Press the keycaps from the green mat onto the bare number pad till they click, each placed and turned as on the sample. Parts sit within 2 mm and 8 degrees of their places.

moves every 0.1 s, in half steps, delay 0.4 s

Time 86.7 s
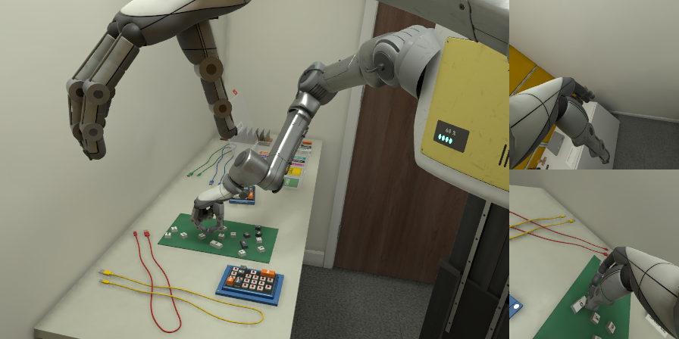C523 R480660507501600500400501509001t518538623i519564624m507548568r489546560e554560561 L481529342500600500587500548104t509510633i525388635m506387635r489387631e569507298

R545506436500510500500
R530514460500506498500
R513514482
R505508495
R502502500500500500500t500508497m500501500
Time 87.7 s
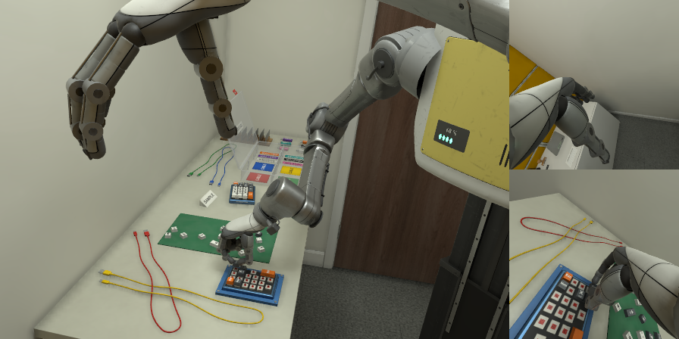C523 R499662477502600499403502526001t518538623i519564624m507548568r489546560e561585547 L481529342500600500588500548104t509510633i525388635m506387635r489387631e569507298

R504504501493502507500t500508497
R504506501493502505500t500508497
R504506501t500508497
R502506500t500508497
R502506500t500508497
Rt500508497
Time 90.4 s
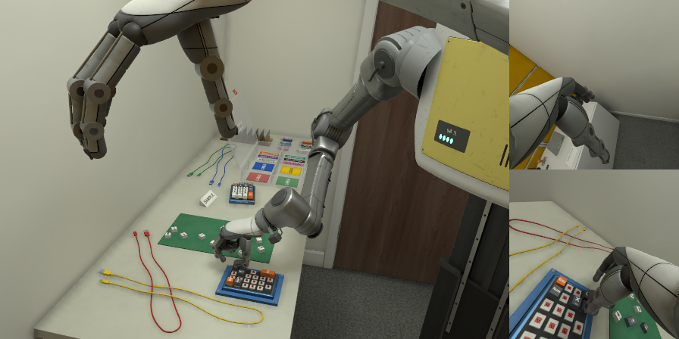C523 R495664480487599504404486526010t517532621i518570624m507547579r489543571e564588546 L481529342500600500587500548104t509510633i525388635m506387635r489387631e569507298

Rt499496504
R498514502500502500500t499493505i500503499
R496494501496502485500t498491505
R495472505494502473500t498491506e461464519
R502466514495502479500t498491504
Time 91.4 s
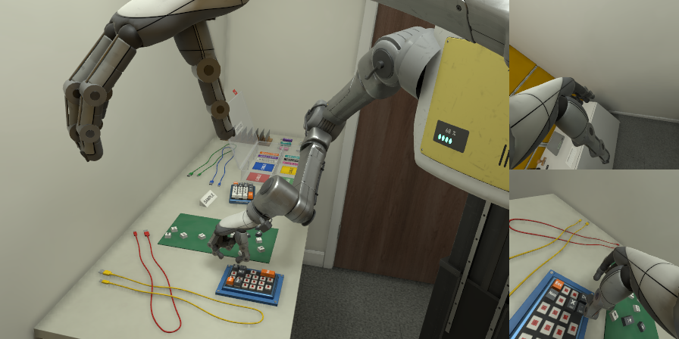C523 R495661481501600500404501527019t515525625i518573623m507547580r489543571e559583549 L480530341501600500587499548104t509510633i525388635m506387635r489387631e569507298

R544512601500512500500e545442537
R545518599502512500500e548452529
R545520597502512502500e549458523
R542520587500510502500
R533520565500508500500
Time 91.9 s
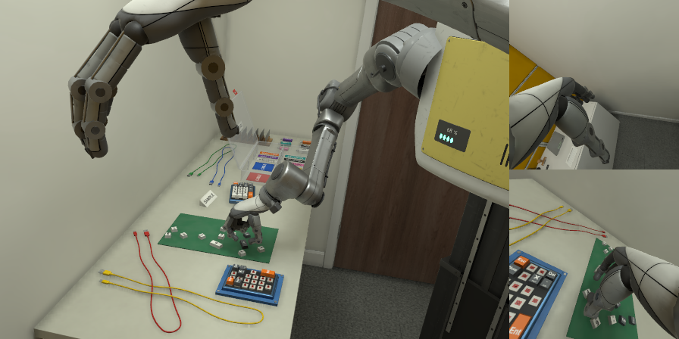C523 R504660501502600499406502534016t516528622i518573623m507547580r489543571e570569560 L482529342500600500587500548104t509510633i525388635m506387635r489387631e569507298

R520518541
R507512519502502500500
R503506505
hold
hold
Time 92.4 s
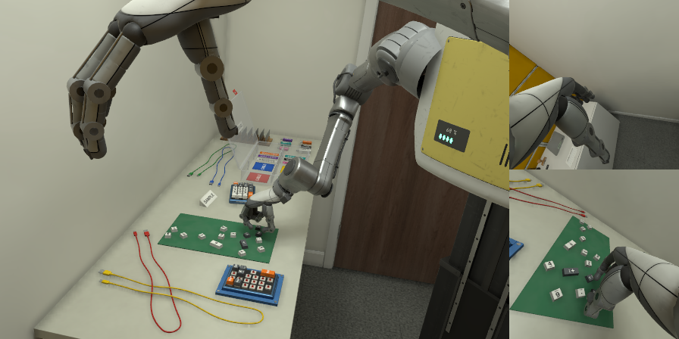C523 R514665525502600499410502543015t516528622i518573623m507547580r489543571e581559566 L482529342500600500587500548104t509510633i525388635m506387635r489387631e569507298

hold
R502506498t501504500i500497501
R502514498t501505500i500496501
R502514498t501505500i500495500
R502508500t501505500i501494500
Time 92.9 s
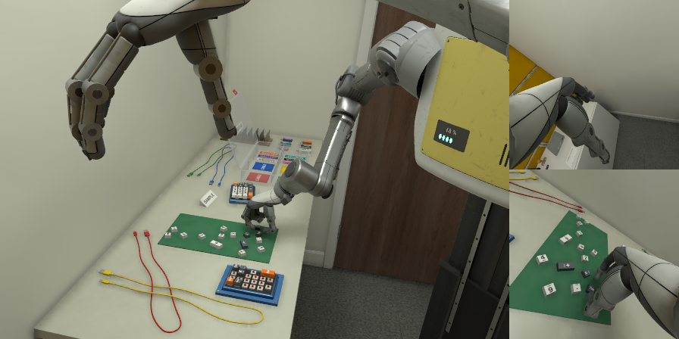C523 R515667527502600499410502543015t516528622i518573623m507547580r489543571e583559565 L481529342500600500588500548104t509510633i525388635m506387635r489387631e569507298

Rt501505500i501494500
Rt501505500i501495500
Rt501505500i501494500
Rt500501500i500497500
Rt500503499i500497498
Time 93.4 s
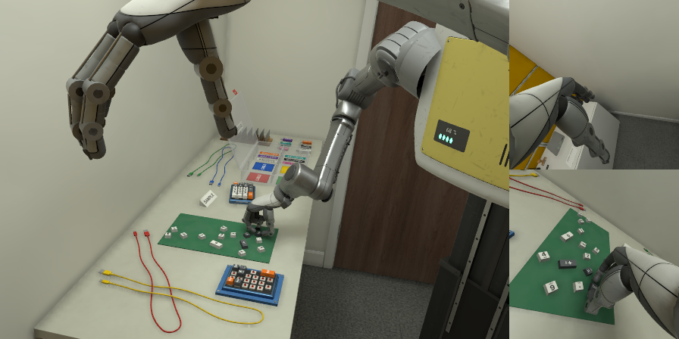C523 R515670527502600499410502543007t517534622i518568624m507547580r489543571e584562564 L481529342500600500587500548104t509510633i525388635m506387635r489387631e569507298

Rt501505498i501495497m500500497r500501497
Rr500500497
Rt501507498i501494498m500500496r500500497
Rm500500497r500500497
Rt501508497i501493497m500500497r500500497
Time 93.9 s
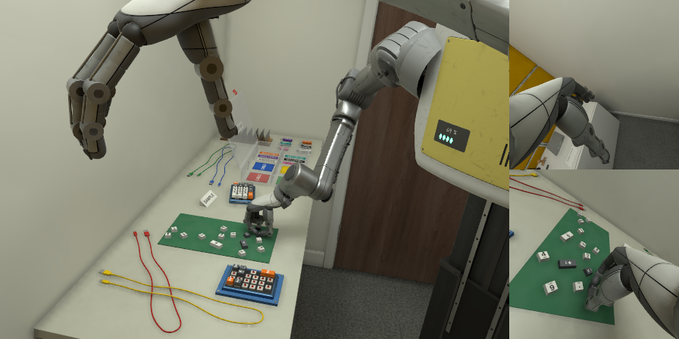C523 R515670527502600499410502543002t517537623i519563625m507547580r489543571e584562564 L481529342500600500587500548104t509510633i525388635m506387635r489387631e569507298

R502498498t501508497m500500497r500500497
R502496498t501508497m500500497r500501497
R502488500
R503478496m500500497r500501497
R496468483t500504499i500496499m500500497r500501497e485482508
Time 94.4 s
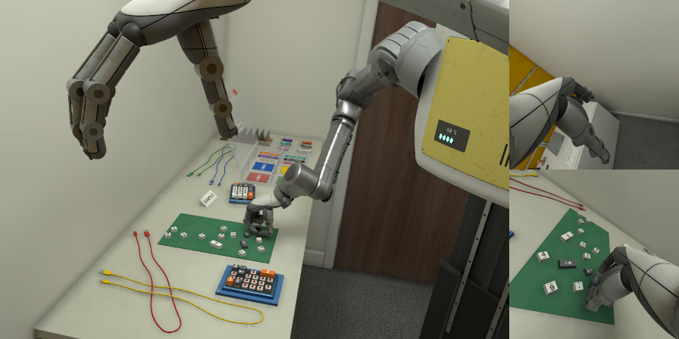C523 R515670527502600499410502543001t518538623i519563624m507547575r489544566e583562564 L481529342500600500587500548104t509510633i525388635m506387635r489387631e569507298

R491460462500498500500t500503500i500497499m500500497e475488505
R487468452500496500500t499499502i499501502m499499510r500498510e472502498
R493484467t500502502i500498502
R500494488t500499501i500502501
R502498498t500503499i500496499m500501502r500501501
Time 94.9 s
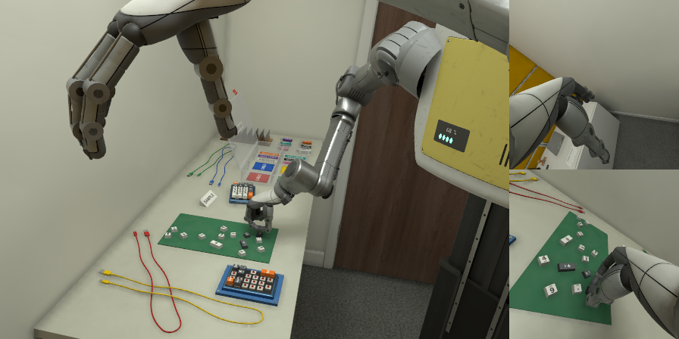C523 R515667526502600499410502544000t519544620i520557622m507548571r489545562e582559566 L481529342500600500588500548104t509510633i525388635m506387635r489387631e569507298

Rt501507497i501492496m500500497r500500497
Rt501508497
Rt500504499i500497499m500500496r500500497
R502500500t500502499i500498499
R505504507500502500500t500496500i500504500m500500501r500501500
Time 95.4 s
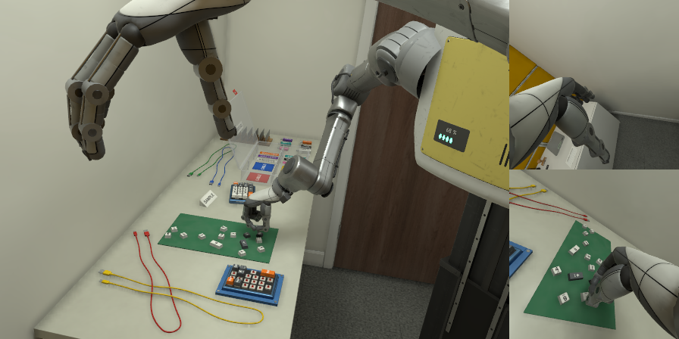C523 R513662519502600499409502542000t518544622i519558624m506546580r489543571e579559565 L481529342500600500587500548104t509510633i525388635m506387635r489387631e569507298

R510510516500504500500t498488500i499512500r500500503
R516516527500506502500t497485500i498516500m500501505r500500504
R518518533500506502500i498513500m500500502
R514514528500506500500m500500502
R508510517m500500501
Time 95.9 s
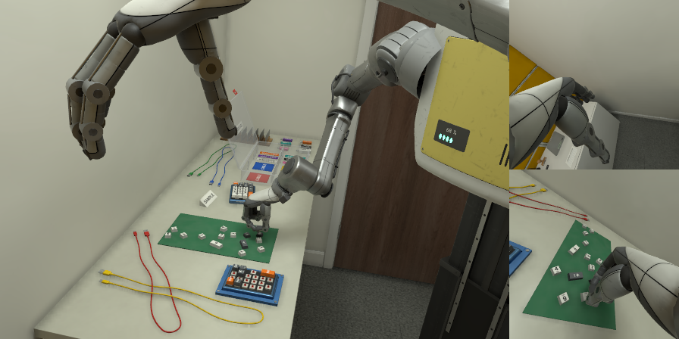C523 R513662519502600499409502542000t519544622i519557624m507546575r489544567e579560565 L481529342500600500588500548104t509510633i525388635m506387635r489387631e569507298

R505506507
Ri500499500
R502500498
hold
hold
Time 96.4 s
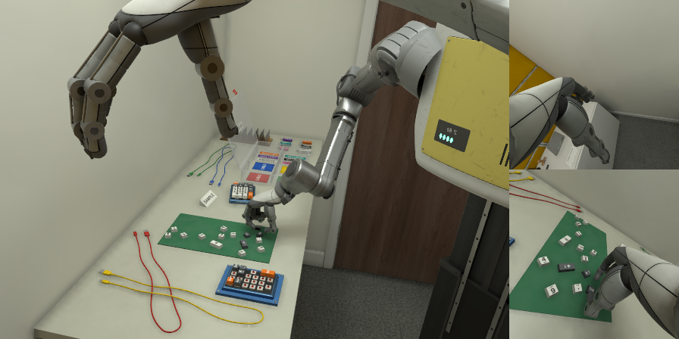C523 R516666526502600499411502546015t516529622i517573624m507546579r489544571e584560565 L481529342500600500587500548104t509510633i525388635m506387635r489387631e569507298

R502506500t500501500i500499500
R502514500t501504500i501496500
R502514498t501505500i501495500
R502506498t501505500i501495500
Rt501505500i500495500
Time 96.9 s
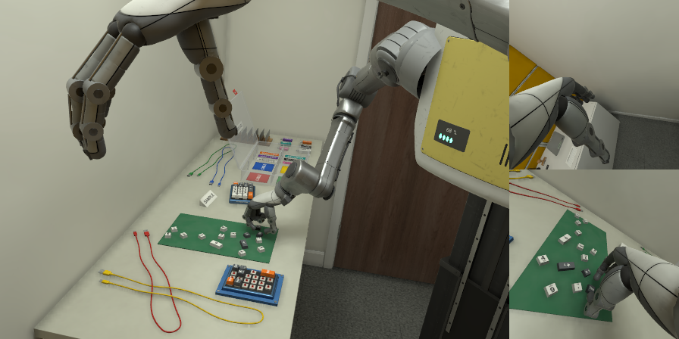C523 R516667526502600499412502547015t516529622i517573624m507547580r489544571e584560565 L481529342500600500587500548104t509510633i525388635m506387635r489387631e569507298

Rt501505500i500495500
Rt501505500i500495500
Rt501505500i501495500
Rt501505500i501495500
Rt500502499i500498498
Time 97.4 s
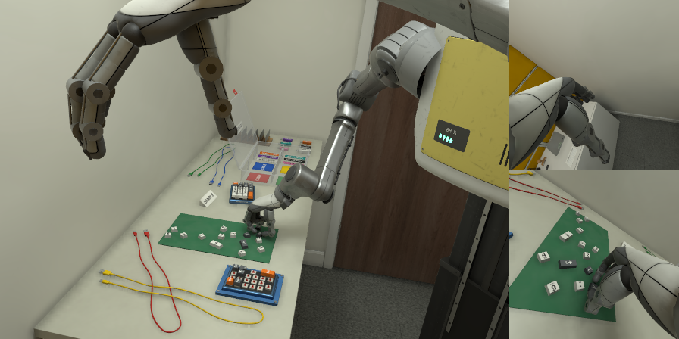C523 R516670526502600499411502546006t517534622i519567624m507547580r489544571e585563564 L481529342500600500587500548104t509510633i525388635m506387635r489387631e569507298

Rt501505498i501495497m500500498r500500498
Rm500500496r500500497
Rt501507498i501494498r500500497
Rt501507497i501493497m500500497r500500497
Rt501508497m500500497r500500497
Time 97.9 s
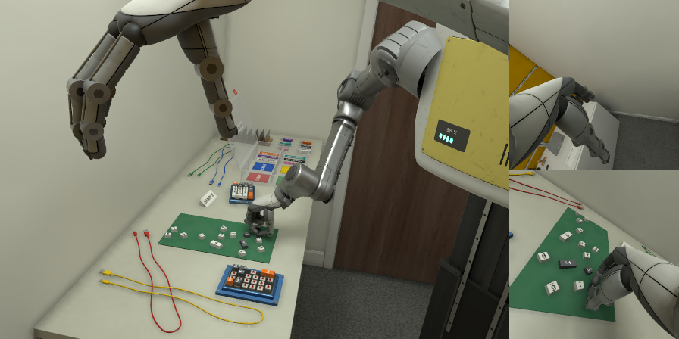C523 R516670526502600499412502547000t518538623i519563625m507547580r489544571e585563564 L481529342500600500587500548104t509510633i525388635m506387635r489387631e569507298

R502496498
R502486498t501508497m500500497r500501497e491490505
R501476496e489482509
R496468483500498500500t501508497m500500497r500501497e485482508
R491462464500496500500e479490503
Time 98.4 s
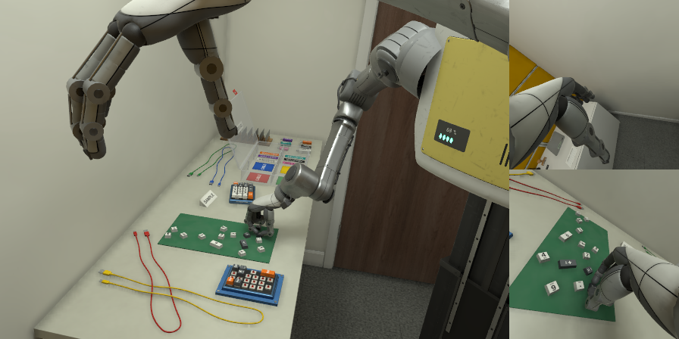C523 R516670526502600499412502547001t518538623i519563624m507547575r489544567e585563564 L481529342500600500588500548104t509510633i525388635m506387635r489387631e569507298

R481462431500492500500t501508497m500500497r500501497e467512493
R469466401500488500500e454538481
R464480382500488500500e446564468
R463492376500488500500m500502499r500501499e444578456
R463496374500486500500e443584444
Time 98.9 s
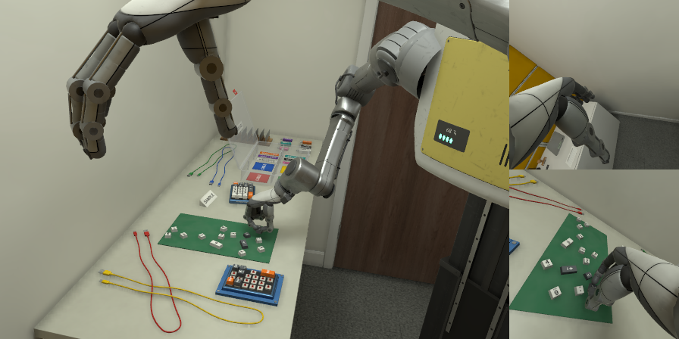C523 R515665524502600499411502546001t518538623i519563624m507547571r489545563e582559565 L481529342500600500587500548104t509510633i525388635m506387635r489387631e569507298

R463496374500486500500e440582437
R465498378500486500500e441578433
R467500388500488500500e445570432
R475506416498490500500
R485512447498494500500
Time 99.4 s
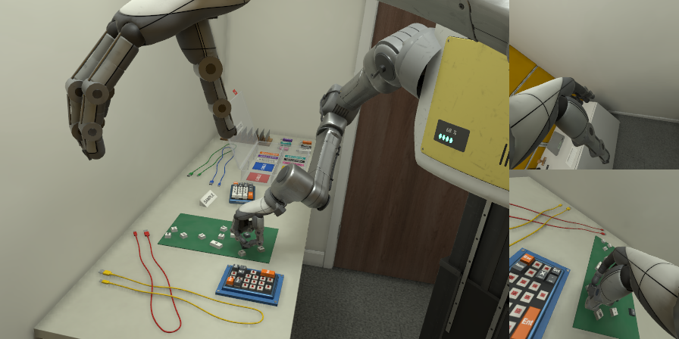C523 R506660493502600500407502535001t518538623i519563624m507548568r489546560e569575556 L481529342500600500587500548104t509510633i525388635m506387635r489387631e569507298

R495510477
R503506494
hold
R502500500
hold
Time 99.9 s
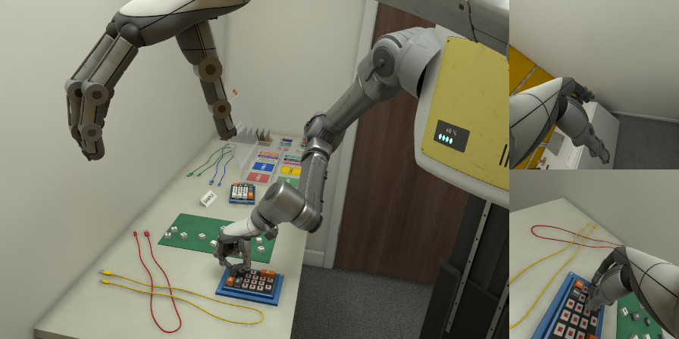C523 R498661469502600500404502526002t518538623i519563624m507549568r489547560e558591541 L481529341500600500587500548104t509510633i525388635m506387635r489387631e569507298

hold
R502500500499502506500
R502504502497504508500
R502508502497504506500
R502508500
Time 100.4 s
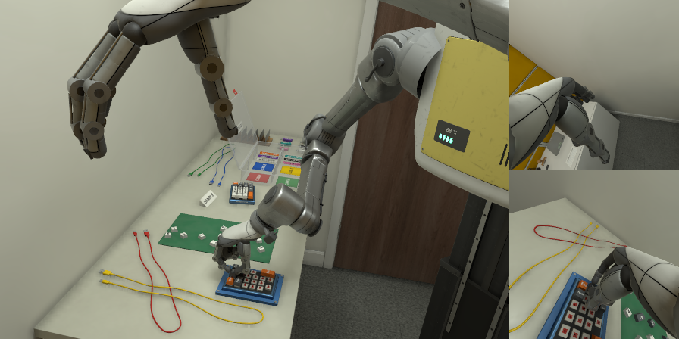C523 R498662468502600499404502526002t518538623i519563624m507549568r489547560e558592540 L481529342500600500587500548104t509510633i525388635m506387635r489387631e569507298

R502506500
R502506498
hold
hold
R502498500
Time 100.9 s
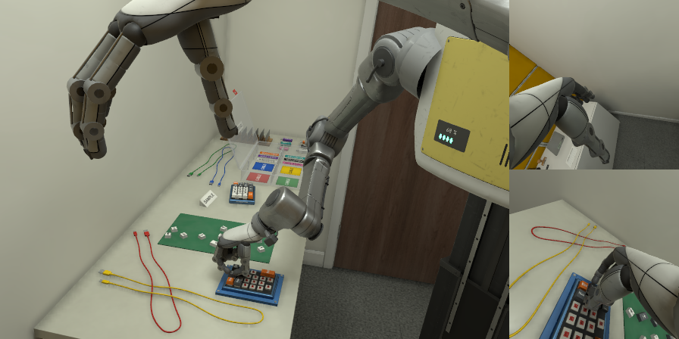C523 R497664468498600498404499528002t518538623i519563624m507549568r489547560e560593540 L481529342500600500587500548104t509510633i525388635m506387635r489387631e569507298

hold
Rt501506498i500495498
Rt500502499i500498499
R502496500t500499500i500501500
hold
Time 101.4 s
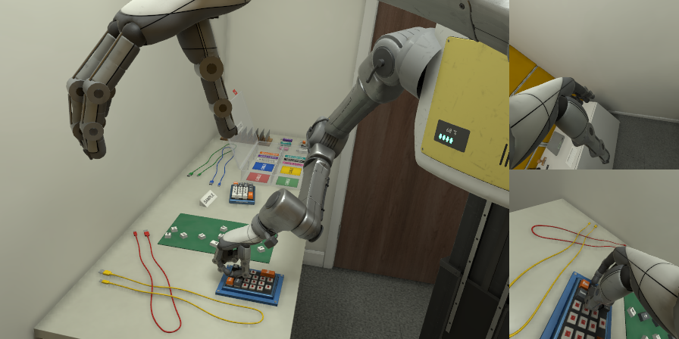C523 R497665468498600498404499528002t518538623i519563624m507549568r489547560e560593540 L481529342500600500588500548104t509510633i525388635m506387635r489387631e569507298

R502494500t500499500i500502500
R498490502t500497500i500503500m500499503r500499503
R493486505502500502500t499494500i499506500m500498507r500498506
R486488510506500513500m500498508r500497507
R482494512511500524500i499503500m500499507r500498507e499508492
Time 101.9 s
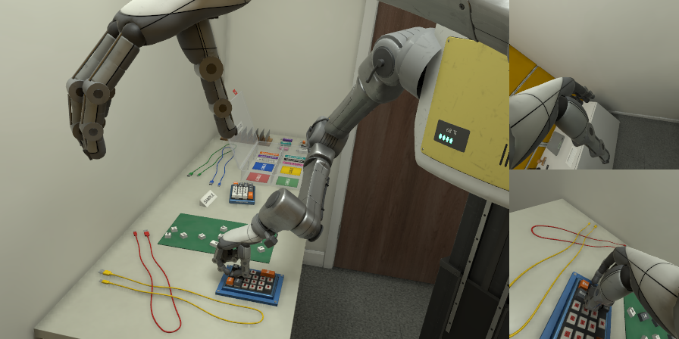C523 R497665468498600498404499528002t518538623i519564624m507549568r489547560e560593540 L481529342500600500587500548104t509510633i525388635m506387635r489387631e569507298

R491502507510500518500m500500505r500499505e497508490
R498506502
R502514500m500501502r500500502
R502520500
R504522501
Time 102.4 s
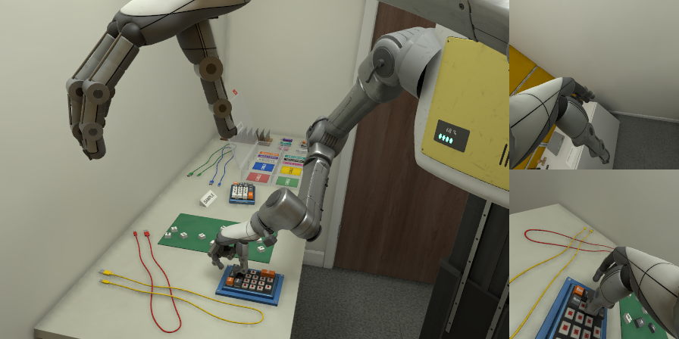C523 R494663470490599502405490528010t517532623i518570624m507546576r489543568e560593540 L481529342500600500588500548104t509510633i525388635m506387635r489387631e569507298

R502524500t500500501
R500522500t500499502
hold
R498520502502502502500t499497505
hold
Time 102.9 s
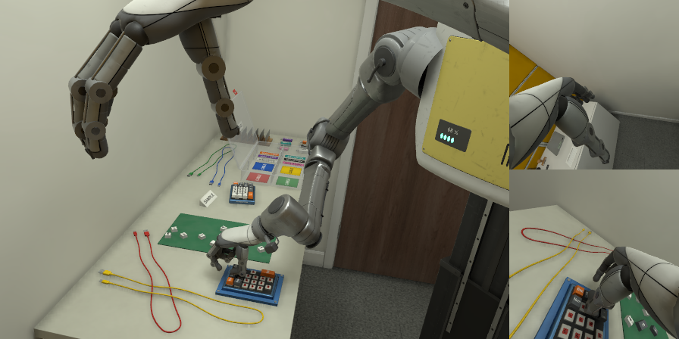C523 R493665471487599504405487528010t517533620i518570624m507547580r489543571e560594539 L482529341500600500588500548104t509510633i525388635m506387635r489387631e569507298

hold
R496496501496502485500t499493506i500503500
R493474505492502471500t498492506e465472517
R500466516495500477500t498491504
R512470532t500498499
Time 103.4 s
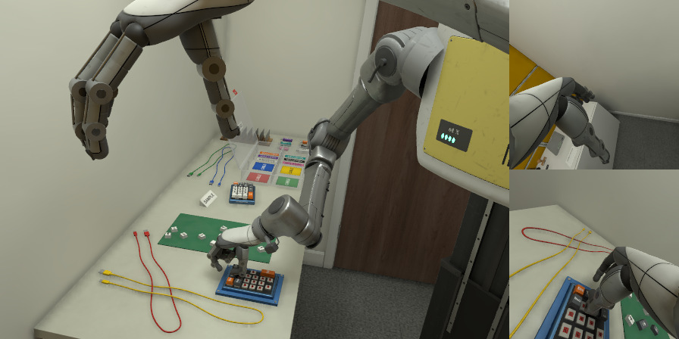C523 R494665471487599503405487528009t517533619i518570624m507547580r489543571e561594539 L482529341500600500588500548104t509510633i525388635m506387635r489387631e569507298

R530482563t501502497
R538490590
R540498607500498500500e543420571
R539500612t500501499e541412566
R538502614e542412558
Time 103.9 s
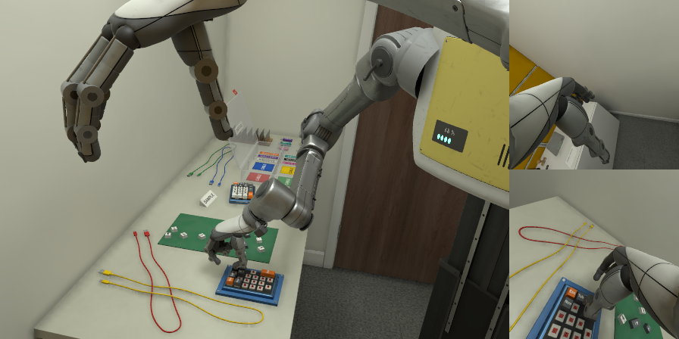C523 R493661474502600500404502529019t515525625i518573624m507547580r489543571e557588544 L480530342501600500587499548104t509510633i525388635m506387635r489387631e569507298

R540504615500500502500e546416549
R543510613
R543516613500498500500
R541520611
R536520602e547466513
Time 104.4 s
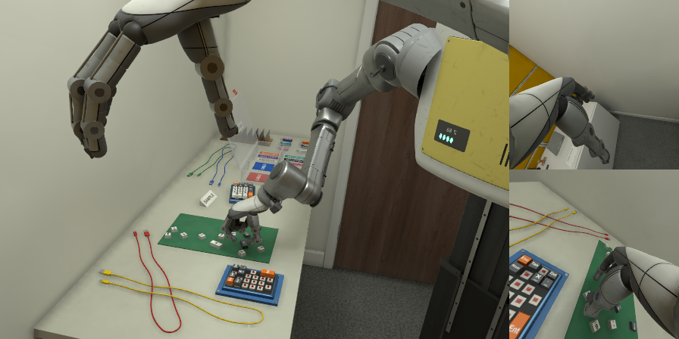C523 R502660498502600500404502528015t516528622i518573624m507547580r489543571e568567561 L481529342500600500588500548104t509510633i525388635m506387635r489387631e569507298

R528520575e536486505
R518518547e522502499
R509514521e512508498
Re505510497
R502500498
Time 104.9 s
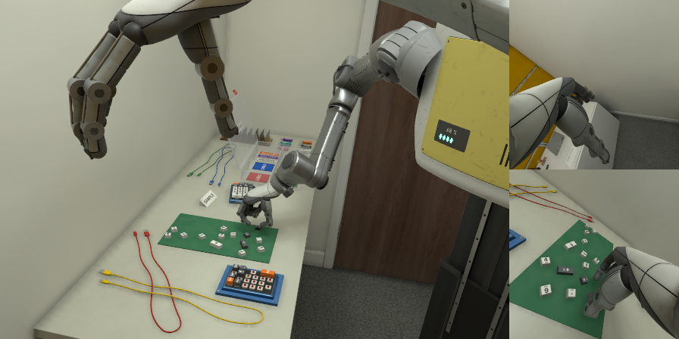C523 R512664528502600499404502527015t516529622i518573624m507547580r489543571e582552568 L481529342500600500587500548104t509510633i525388635m506387635r489387631e569507298

hold
hold
hold
R502506500t500503500i500496500
R502514500t501505500i501495500
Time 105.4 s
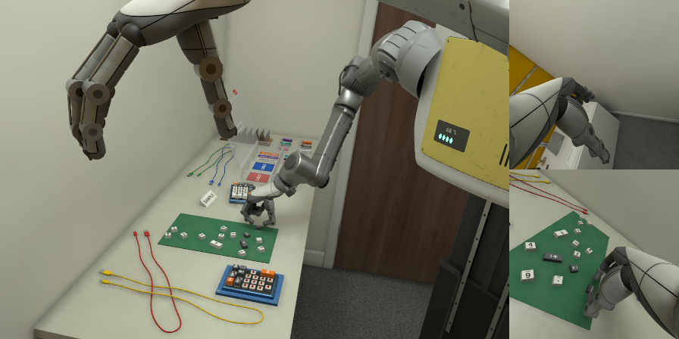C523 R515667536502600499404502527015t516529622i518573624m507547580r489543571e586553568 L481529342500600500587500548104t509510633i525388635m506387635r489387631e569507298

R502514500i501495500
Rt501504500i501494500
R502502500t501504500i500495500
Rt501504500i500495500
Rt500504501i500494500
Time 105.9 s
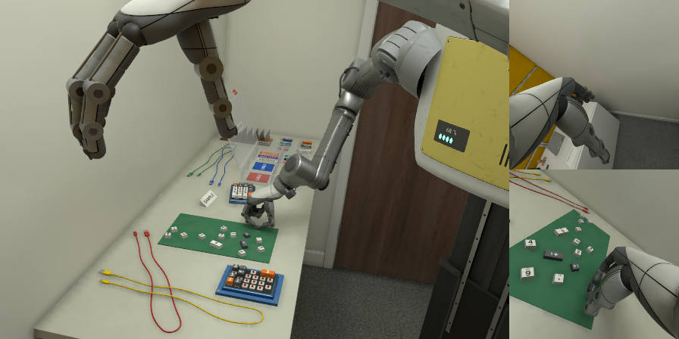C523 R515669536502600499404502527010t517532622i518569624m507547580r489543571e586554567 L481529342500600500588500548104t509510633i525388635m506387635r489387631e569507298

Rt501504501
Rt500502499i500498498
Rt500504497i501495496m500500498r500500498
Rm500500496r500500497
Rt500506498i501494498r500500497
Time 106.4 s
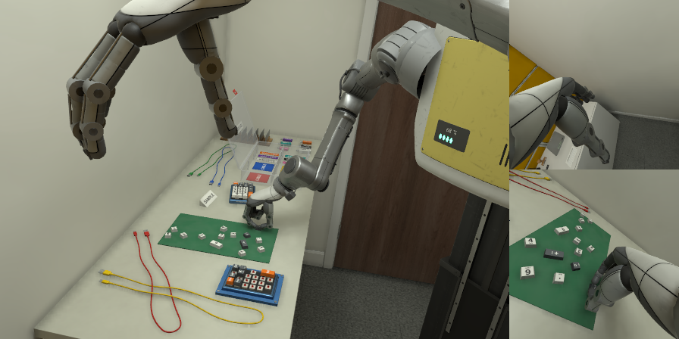C523 R515670537502600499404502527002t517537623i519563625m507547580r489543571e586556567 L481529342500600500587500548104t509510633i525388635m506387635r489387631e569507298

Rt501507498m500500497r500500497
Rt501508498i501494498m500500497r500500497
R504498501
R504494501t501509497i501493497m500500497r500501497
R502486498e491486505
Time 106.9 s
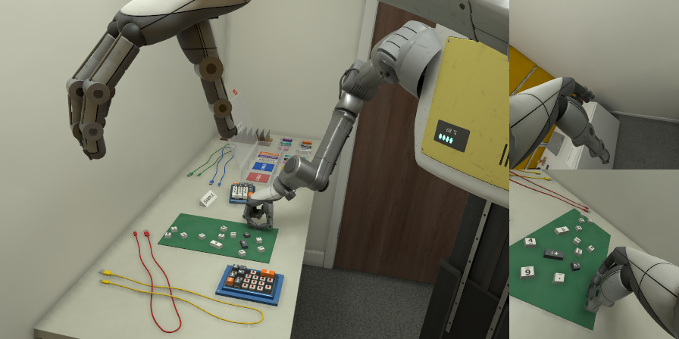C523 R515670537502600499404502527002t517536622i519562623m507547576r489543568e586556567 L481529342500600500587500548104t509510633i525388635m506387635r489387631e569507298

R500476498500498500500t500508498m500500497r500501497e487480506
R501468492500490500500e486468510
R500462484500480500500t501508498m500500497r500501497e484460512
R498462471500462500500e478458511
R494466459500446502500e477462509
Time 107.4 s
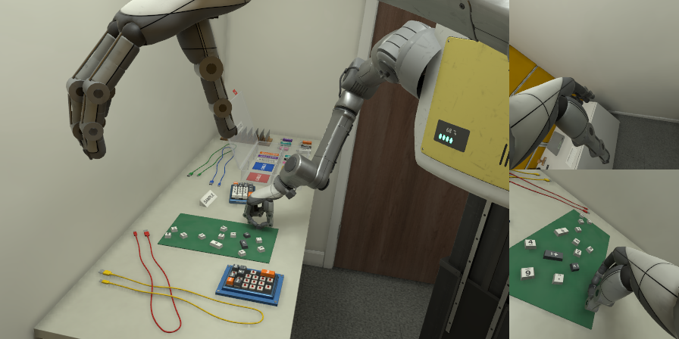C523 R515669537502600499404502527002t517537622i519562624m507547572r489544564e586554567 L481529342500600500587500548104t509510633i525388635m506387635r489387631e569507298

R493480453500436502500t501508497m500501499r500501499e477478505
R493492449500432500500e482500499
R491498446498430500500e486510498
R491498446498430500500e487522494
R493498449500428500500
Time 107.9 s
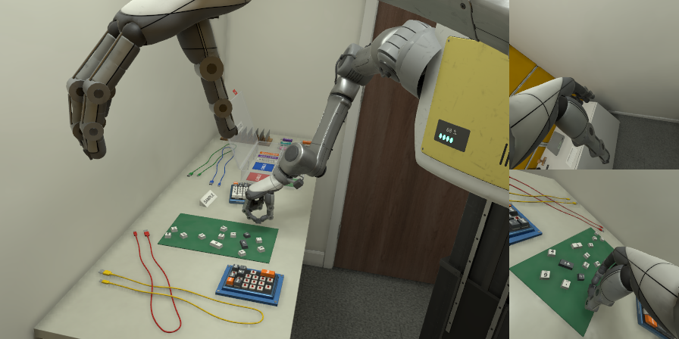C523 R514660530501600500400501495002t517537623i519562624m507548569r489545561e582545570 L481529342500600500587500548104t509510633i525388635m506387635r489387631e569507298

R493498447498428498500
R491498446498430498500
R489498446498430500500
R491498446498430500500
R491498446500430500500
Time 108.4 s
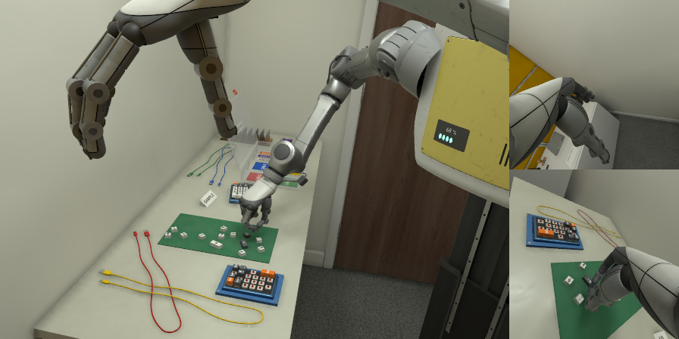C523 R511660516501600502422502437002t517537623i519562624m507548568r489546560e578547569 L481529342500600500588500548104t509510633i525388635m506387635r489387631e569507298

R491498446500430500500
R491498446500430498500
R491496446498430498500
R491496448500430498500
R491496446500430500500
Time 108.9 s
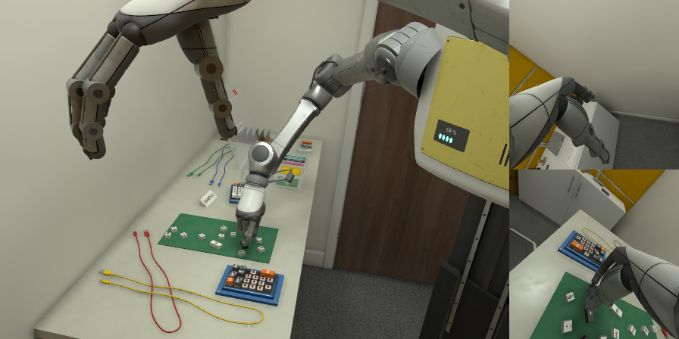C523 R509660502500600502475502403002t517537623i519562624m507548568r489546560e566553566 L481529342500600500587500548104t509510633i525388635m506387635r489387631e569507298

R491498446500430500500e426538453
R492498444498428498500
R492498444500430498500
R492496444500430498500
R491498446500430500500
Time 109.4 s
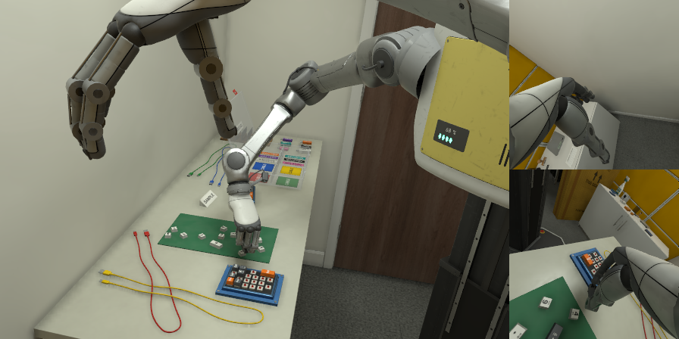C523 R506660489498600502536502407002t517537623i519562624m507548568r489546560e546558558 L481529342500600500587500548104t509510633i525388635m506387635r489387631e569507298

R491502446500432500500
R493506451502438500500
R495506463502454498500
R497506475500470498500
R502506488500486500500
